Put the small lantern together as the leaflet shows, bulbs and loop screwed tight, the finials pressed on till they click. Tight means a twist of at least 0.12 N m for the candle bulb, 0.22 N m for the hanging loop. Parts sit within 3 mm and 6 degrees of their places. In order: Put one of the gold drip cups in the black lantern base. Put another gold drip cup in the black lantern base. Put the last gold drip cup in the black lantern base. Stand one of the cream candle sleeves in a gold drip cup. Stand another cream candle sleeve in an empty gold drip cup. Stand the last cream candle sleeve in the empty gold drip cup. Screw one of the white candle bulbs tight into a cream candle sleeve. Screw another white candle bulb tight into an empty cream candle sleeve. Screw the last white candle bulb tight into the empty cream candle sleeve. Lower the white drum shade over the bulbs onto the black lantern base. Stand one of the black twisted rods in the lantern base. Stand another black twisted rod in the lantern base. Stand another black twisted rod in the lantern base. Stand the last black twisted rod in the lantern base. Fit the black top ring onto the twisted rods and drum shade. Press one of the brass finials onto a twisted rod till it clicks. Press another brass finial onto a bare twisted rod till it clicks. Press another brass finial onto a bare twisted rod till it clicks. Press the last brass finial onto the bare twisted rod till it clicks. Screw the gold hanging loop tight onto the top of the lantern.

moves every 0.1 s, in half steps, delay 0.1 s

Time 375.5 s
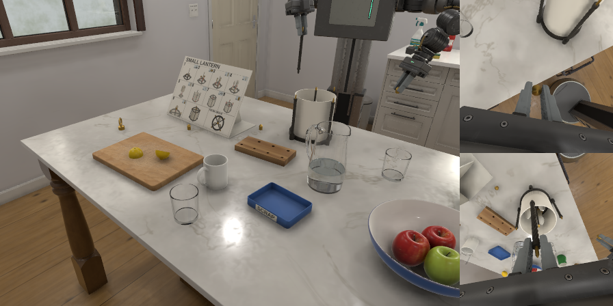C529 R572552599515594470589500546014e521485670 L667602569453588491481500598016e759525579

R502494516 L500494512
hold
hold
hold
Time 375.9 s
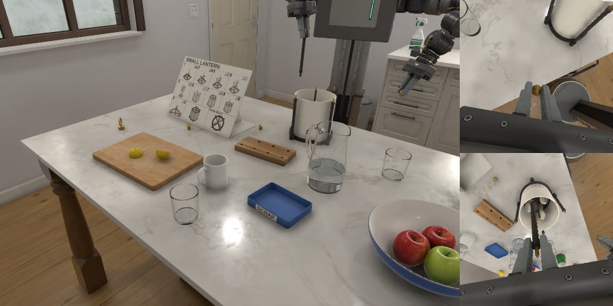C529 R572552594516594470588500548014e520484661 L668602567453588490479500598016e761525577

R500500494
hold
hold
hold
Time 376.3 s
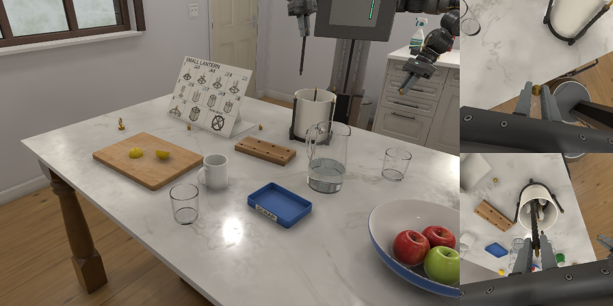C529 R573552594516594470588500548014e520485661 L668602566453588490479500598016e760525577

hold
hold
hold
R502528498 L504510470
